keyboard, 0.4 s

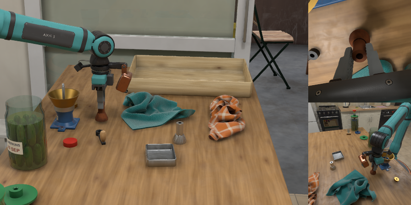R -182 700 1727, 0 100 0, 6 0 100, 24. Camera 767, 1 37 93, 100 -1 0

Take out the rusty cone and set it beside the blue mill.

> f2 x23
